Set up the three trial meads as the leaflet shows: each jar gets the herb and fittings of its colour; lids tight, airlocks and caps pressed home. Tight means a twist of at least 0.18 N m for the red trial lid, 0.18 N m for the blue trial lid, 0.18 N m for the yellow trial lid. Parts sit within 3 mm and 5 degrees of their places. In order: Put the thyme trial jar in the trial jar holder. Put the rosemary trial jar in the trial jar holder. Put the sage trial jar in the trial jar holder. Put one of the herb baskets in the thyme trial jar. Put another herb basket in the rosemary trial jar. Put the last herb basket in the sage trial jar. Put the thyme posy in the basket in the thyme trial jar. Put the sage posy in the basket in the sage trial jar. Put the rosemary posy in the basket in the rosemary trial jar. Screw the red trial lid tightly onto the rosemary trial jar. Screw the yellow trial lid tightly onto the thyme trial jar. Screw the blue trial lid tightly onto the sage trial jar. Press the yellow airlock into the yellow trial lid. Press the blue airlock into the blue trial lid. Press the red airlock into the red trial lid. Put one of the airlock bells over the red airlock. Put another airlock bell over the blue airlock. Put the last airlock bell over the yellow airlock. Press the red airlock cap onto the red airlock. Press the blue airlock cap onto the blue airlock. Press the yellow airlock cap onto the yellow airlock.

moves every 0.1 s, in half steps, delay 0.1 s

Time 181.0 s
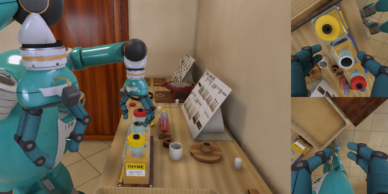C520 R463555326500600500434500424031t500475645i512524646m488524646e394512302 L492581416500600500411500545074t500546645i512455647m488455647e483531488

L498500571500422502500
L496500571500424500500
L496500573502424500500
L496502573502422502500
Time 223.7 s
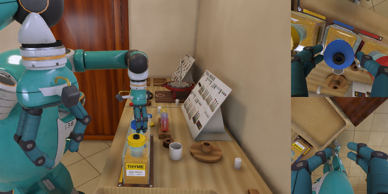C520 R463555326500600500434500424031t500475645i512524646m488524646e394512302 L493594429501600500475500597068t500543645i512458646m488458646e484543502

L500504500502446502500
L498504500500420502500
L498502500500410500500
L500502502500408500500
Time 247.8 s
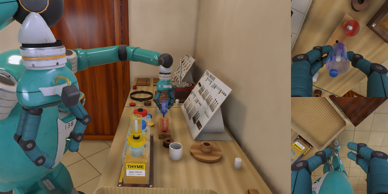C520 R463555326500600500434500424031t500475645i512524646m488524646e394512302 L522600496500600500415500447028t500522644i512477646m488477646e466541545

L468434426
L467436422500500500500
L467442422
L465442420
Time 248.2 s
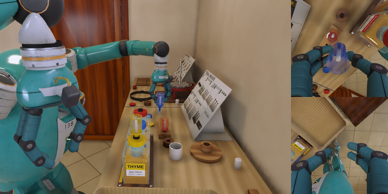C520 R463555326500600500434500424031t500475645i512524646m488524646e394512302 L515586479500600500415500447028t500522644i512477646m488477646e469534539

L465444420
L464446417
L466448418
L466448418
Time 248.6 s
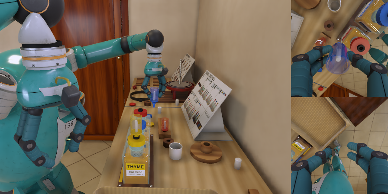C520 R463555326500600499434500424031t500475645i512524646m488524646e394512302 L507574461500600500415500447028t500522644i512477646m488477646e474529529

L464450415
L462452415
L462454413e511464427
L466472416e506468428
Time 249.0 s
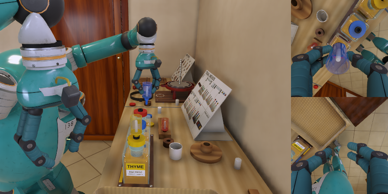C520 R463555326500600499434500424031t500475645i512524646m488524646e394512302 L499563443500600500415500447028t500522644i512477646m488477646e478522514

L468504424e509490436
L475530444
L487550471
L497542493
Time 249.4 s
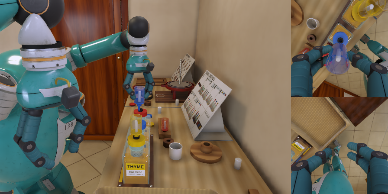C520 R463555326500600500434500424031t500475645i512524646m488524646e394512302 L493567428500600500415500447028t500522644i512477646m488477646e481521500

L500524500
hold
hold
hold
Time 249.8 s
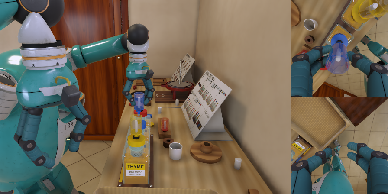C520 R463555326500600500434500424031t500475645i512524646m488524646e394512302 L493570428500600500415500447028t500522644i512477646m488477646e481522500

L500502502500500498500
L498504500501500496500
L498508500503500496500
L498510498503500496500
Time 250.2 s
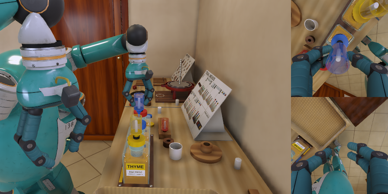C520 R463555326500600500434500424031t500475645i512524646m488524646e394512302 L493571428502600501415502447028t500522644i512477646m488477646e481522500

L498512498
L498512500500500498500
L500510500
L500510500
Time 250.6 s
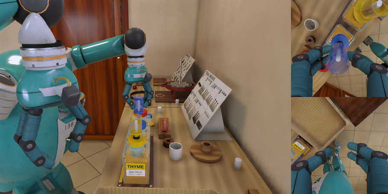C520 R463555326500600500434500424031t500475645i512524646m488524646e394512302 L493573428504600501415504447028t500522644i512477646m488477646e481523500

L500512500
L500512500
L500512500
L500512500
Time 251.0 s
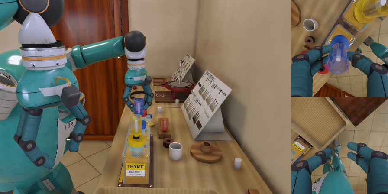C520 R463555326500600500434500424031t500475645i512524646m488524646e394512302 L493575428504600501415504447028t500522644i512477646m488477646e481524500

L500512500
L500512500
L500512500
L500512500
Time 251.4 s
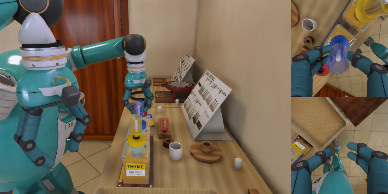C520 R463555326500600500434500424031t500475645i512524646m488524646e394512302 L493578428504600502415504447028t500522644i512477646m488477646e482526500

L500512500
L500512500
L500512500
hold
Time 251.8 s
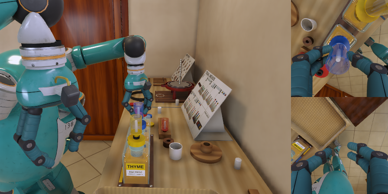C520 R463555326500600500434500424031t500475645i512524646m488524646e394512302 L493580428504600501415504447028t500522644i512477646m488477646e482527500

L502512498
L502500498
hold
hold
hold
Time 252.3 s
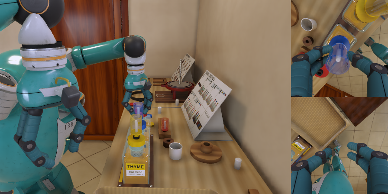C520 R463555326500600500434500424031t500475645i512524646m488524646e394512302 L493580428504600501415504447028t500522644i512478646m488477646e482527500

hold
hold
L500500500
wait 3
Lt500479492i500518494m500518494
Lt500494498i500506499m500505499
Lt500501500i500499500m500499500
Lt500502500i500498500m500498500
Lt500503500i500497500m500497500
Lt500504500i500496500m500496500
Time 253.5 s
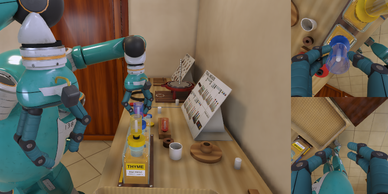C520 R463555326500600500434500424031t500475645i512524646m488524646e394512302 L493579428504600501415504447033t500525644i512475646m488475646e482527501

Lt500511501i500489500m500489500
Lt500509501i500491500m500491500
hold
Lt500503500
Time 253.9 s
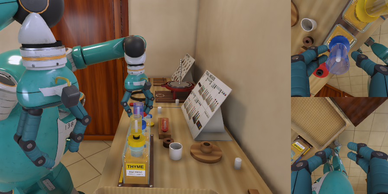C520 R463555326500600500434500424031t500475645i512524646m488524646e394512302 L493579428504600501415504447051t500534645i512467646m488466646e482527501

L500494500
L502472500
L502442500500498500500
L502416500500492500500
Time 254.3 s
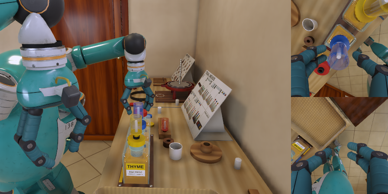C520 R463555326500600500434500424031t500475645i512524646m488524646e394512302 L493575428504600501415504447054t500536645i512465646m488465646e482525500

L506410509500484502500
L525446540500476502500
L541490568500470502500
L549530581500468502500
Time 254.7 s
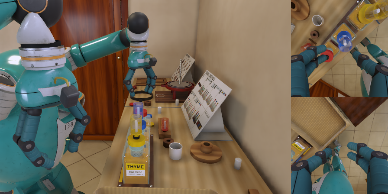C520 R463555326500600500434500424031t500475645i512524646m488524646e394512302 L497561436502600501425503433054t500536645i512465646m488465646e479518506

L550548584500470500500
L549556579500470500500
L548558577500470502500
L548560577500470502500
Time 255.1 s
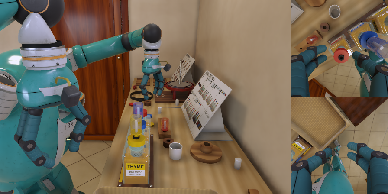C520 R463555326500600500434500424031t500475645i512524646m488524646e394512302 L507571451501600501440502420054t500536645i512465646m488465646e478524517

L548562577498468500500
L546564577498468500500e484526548
L544564574500470500500
L545568572500470500500
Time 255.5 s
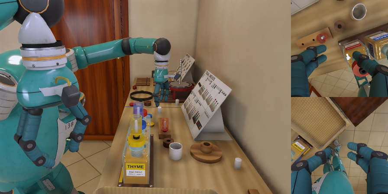C520 R463555326500600500434500424031t500475645i512524646m488524646e394512302 L518587470500600501464501407054t500536645i512465646m488465646e474532530

L540568563498472500500
L528564544498476500500
L514554523500482500500
L503530507500490500500
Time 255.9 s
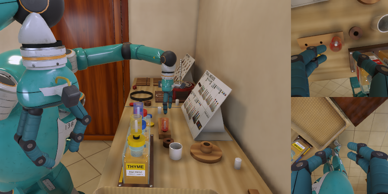C520 R463555326500600500434500424031t500475645i512524646m488524646e394512302 L524601481500600500481500402054t500536645i512465646m488465646e473539534

hold
hold
L500500500
L500506502
L494526507
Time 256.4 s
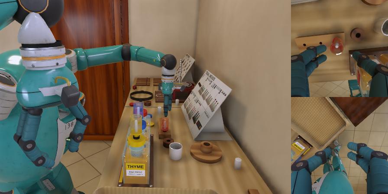C520 R463555326500600500434500424031t500475645i512524646m488524646e394512302 L524602481500600500483500402054t500536645i512465646m488465646e473539534

L492548511
L494562507
L497564504
L500554500
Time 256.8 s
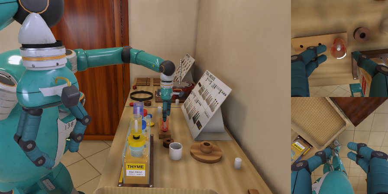C520 R463555326500600500434500424031t500475645i512524646m488524646e394512302 L523611482500600500482500402054t500536645i512465646m488465646e472544536

L500540500
L500524500
L500516500
hold
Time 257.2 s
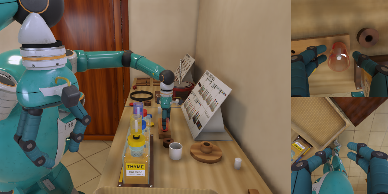C520 R463555326500600500434500424031t500475645i512524646m488524646e394512302 L523620482500600500482500402054t500536645i512465646m488465646e473548535

hold
hold
Lt500495500i500505500m500505500
L500500500t500488500i500512500m500512500
Lt500488500
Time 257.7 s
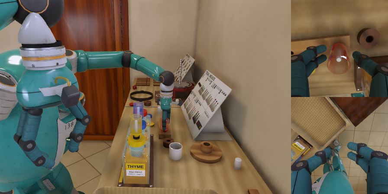C520 R463555326500600500434500424031t500475645i512524646m488524646e394512302 L523621482500600500482500402053t500536645i512466646m488465646e473549535

Lt500488500i500512500m500512500
Lt500496499i500503499m500503499
Lt500486495i500510497m500511497
Lt500474489i500519493m500520493
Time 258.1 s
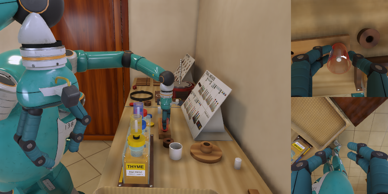C520 R463555326500600500434500424031t500475645i512524646m488524646e394512302 L523621482500600500482500402032t500525646i512477647m488476647e473549535

Lt500470485i500523491m500524491
L500494500t500470485i500525490m500526490
L500470500
L496442497t500471486
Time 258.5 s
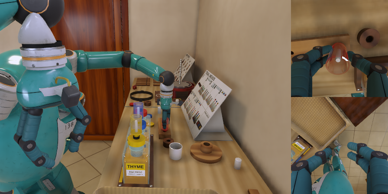C520 R463555326500600500434500424031t500475645i512524646m488524646e394512302 L523620482500600500482500402028t500522644i512477646m488476646e473549535

L488416487
L476404479502500500500e498446500
L464404468
L458410463
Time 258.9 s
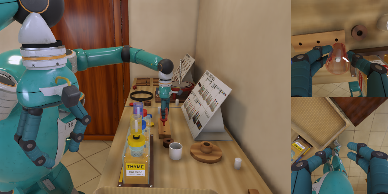C520 R463555326500600500434500424031t500475645i512524646m488524646e394512302 L519601479500600500482500402028t500522644i512477646m488476646e472537536

L455408458
L453410458
L452412456
L452414456
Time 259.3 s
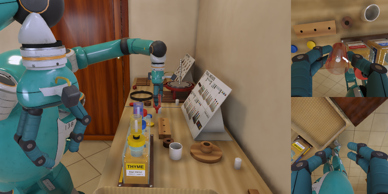C520 R463555326500600500434500424031t500475645i512524646m488524646e394512302 L510582470501600500483500402028t500522644i512477646m488476646e472528533

L450412455
L450424455e500450469
L450452455e502462472
L453486458
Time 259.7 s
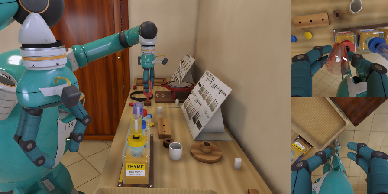C520 R463555326500600500435500424031t500475645i512524646m488524646e394512302 L500566461500600500483500402028t500522644i512477646m488476646e472520529

L474526476
L493544493
L500534500
hold
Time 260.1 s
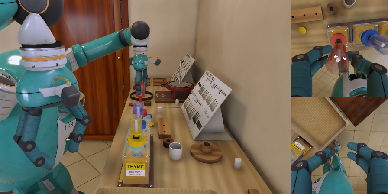C520 R463555326500600500434500424031t500475645i512524646m488524646e394512302 L494569455500600500483500402028t500522644i512477646m488476646e473520526

hold
hold
hold
L502502502
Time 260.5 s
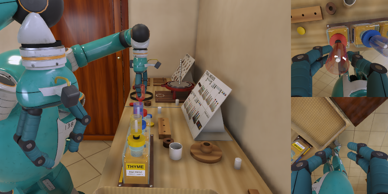C520 R463555326500600500434500424031t500475645i512524646m488524646e394512302 L494570455500600500482500402028t500522644i512477646m488476646e474521526

L502506502
L500508502502500500500
L500510502
L500512502
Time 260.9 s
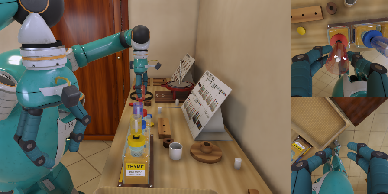C520 R463555326500600500434500424031t500475645i512524646m488524646e394512302 L494571456500600501483501402028t500522644i512477646m488476646e474522526

L502512502
L502510500
L500512500
L498512500
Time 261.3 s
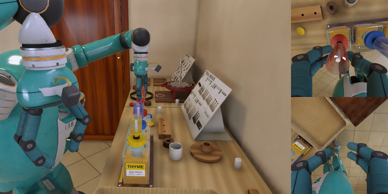C520 R463555326500600500434500424031t500475645i512524646m488524646e394512302 L494574456500600501482501402028t500522644i512477646m488476646e474523526

L500512500
L500510500
L500512500
L500512500
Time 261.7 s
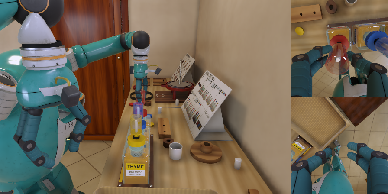C520 R463555326500600500434500424031t500475645i512524646m488524646e394512302 L494576456500600501482501402028t500522644i512477646m488476646e474524527

L500512500
L502510500
L502510500
L500512500
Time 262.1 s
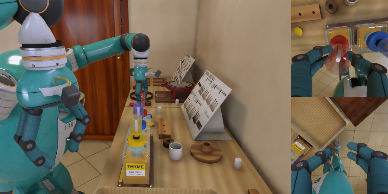C520 R463555326500600500434500424031t500475645i512524646m488524646e394512302 L494579456500600501482501402028t500522644i512477646m488476646e475526527

L500512500
L500512500
L502512500
L502500500
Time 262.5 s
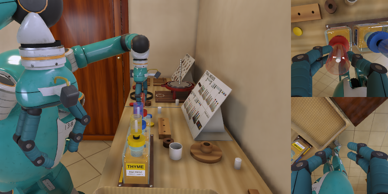C520 R463555326500600500434500424031t500475645i512524646m488524646e394512302 L494580456500600501483501402028t500522644i512478646m488477646e475526527

hold
hold
hold
hold
hold
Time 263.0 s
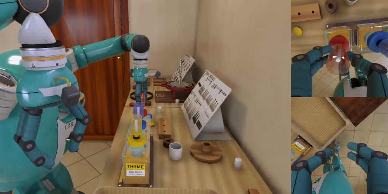C520 R463555326500600500434500424031t500475645i512524646m488524646e394512302 L494580456500600501483501402028t500522644i512478646m488477646e475526527

Lt500473488i500524491
Lt500486495i500512496m500513496
L504502503t500501500i500500501m500500501
Lt500501500i500498500m500498500
L502502500t500502500i500497500m500497500
Lt500502500i500496500m500496500
Lt500508500i500491500m500491500
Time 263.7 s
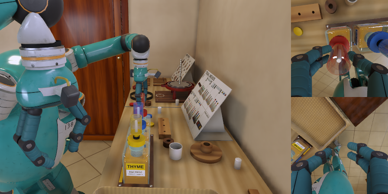C520 R463555326500600500434500424031t500475645i512524646m488524646e394512302 L494580456500600501483501402033t500525645i512476646m488475646e475526527

Lt500510500
L500500500i500493500m500494500
Lt500504500
hold
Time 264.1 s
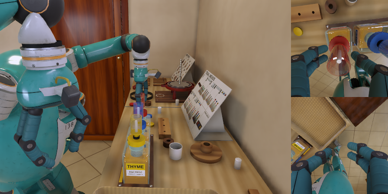C520 R463555326500600500434500424031t500475645i512524646m488524646e394512302 L494580456500600501483501402051t500535645i512467646m488467646e475526527

L500482500
L500454500
L500426500
L500404500
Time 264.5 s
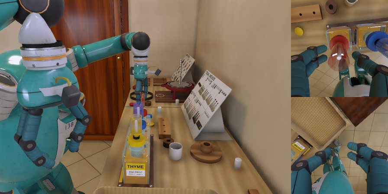C520 R463555326500600500434500424031t500475645i512524646m488524646e394512302 L494573456500600501483501402052t500535645i512466646m488466646e474522526

L503412515
L511440539
L518484565
L524524582
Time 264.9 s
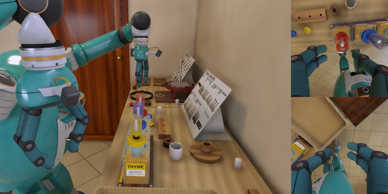C520 R463555326500600500434500424031t500475645i512524646m488524646e394512302 L496557462500600501483501402052t500535645i512466646m488466646e470517530

L526548593e463526572
L526552593
L524552593
L524554593
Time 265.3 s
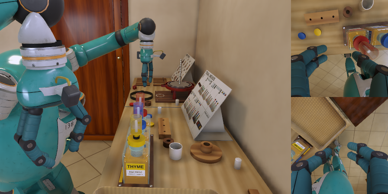C520 R463555326500600500434500424031t500475645i512524646m488524646e394512302 L500565479500600501483501402052t500535645i512466646m488466646e464522542

L526554595500500498500
L526552593
L526552593
L527552591498500500500
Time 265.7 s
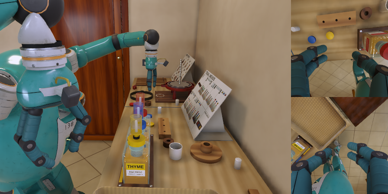C520 R463555326500600500434500424031t500475645i512524646m488524646e394512302 L506579502500600501482501402052t500535645i512466646m488466646e453529555

L526552593e465514530
L526552593e471508523
L526552595
L526552593
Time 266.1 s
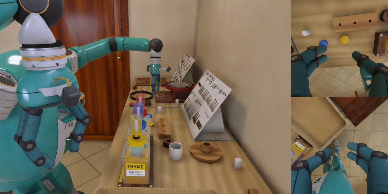C520 R463555326500600500434500424031t500475645i512524646m488524646e394512302 L511589520500600500482500402052t500535645i512466646m488466646e448531559

L526552593
L527552591
L524554593
L523558588
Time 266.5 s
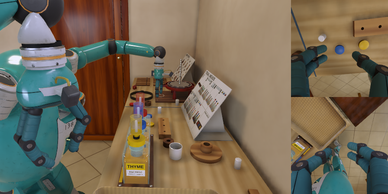C520 R463555326500600500434500424031t500475645i512524646m488524646e394512302 L517600541500600500482500402052t500535645i512466646m488466646e446536562

L519560567
L510560531
L503544507
L500520500
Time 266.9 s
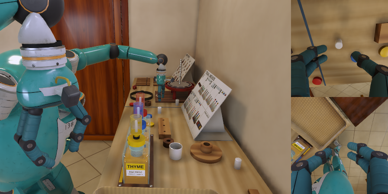C520 R463555326500600500434500424031t500475645i512524646m488524646e394512302 L521614555499600500482500402052t500535645i512466646m488466646e448543561

hold
hold
L500504500m500501500
L496524499t500496500i500504500m500505500
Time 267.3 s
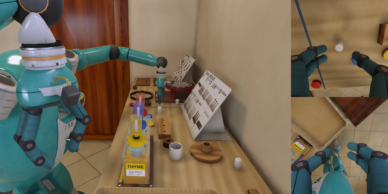C520 R463555326500600500434500424031t500475645i512524646m488524646e394512302 L520615555500600500482500402052t500535645i512466646m488466646e448543561

L494544499
L496548499
L498540500t500497500i500502500
L498530500t500490499i500507499m500507499
